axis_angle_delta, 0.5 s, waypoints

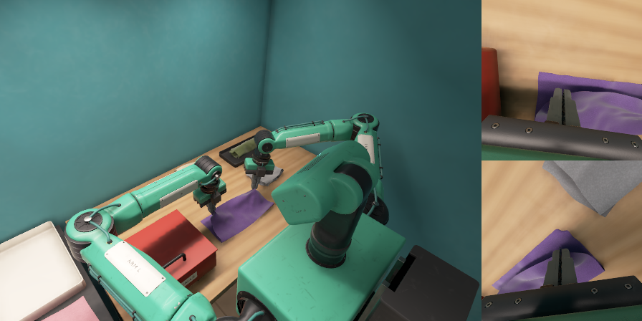R 498 -279 60, 4 14 -99, -56 -82 -13, 2. L 515 -66 62, 7 -10 -99, -6 -99 9, 2. Base. Camera -63 374 841, 56 -56 -61, -69 -72 3

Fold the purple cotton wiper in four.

right position: 1.6 -0.1 -3.1; rotation: -0.26 -0.07 -0.96 5.0; gripper: 0.3
left position: 1.8 0.0 -3.1; rotation: 0.64 -0.59 0.50 2.2; gripper: 0.3
base: 0.0 0.0 0.0
